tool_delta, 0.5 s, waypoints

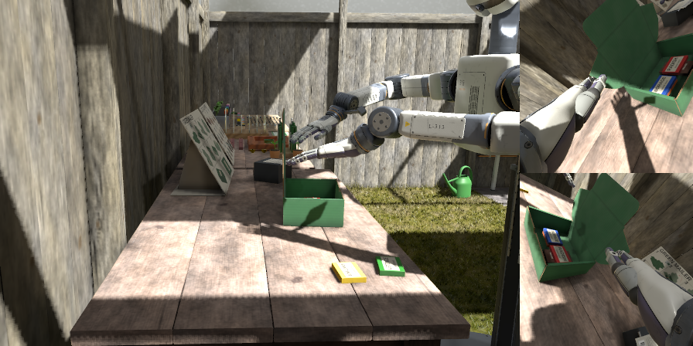R 198 279 1649, -20 97 -16, -78 -26 -58, 29, tips 56 103 75, 27 143 98, 4 152 103, -17 142 100, -41 122 86. L 166 274 1159, -21 97 15, 80 26 -53, 29, tips 56 -104 74, 27 -143 97, 4 -153 102, -18 -145 97, -40 -123 85. Base. Camera 428, 0 21 98, 100 0 0

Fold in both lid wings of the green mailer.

R499523494500524531501t499501500i500501499m500501499r500503497l501501498 L503476494497526470501t501500500i500500501m500500500r500500500l500500500 B500500500
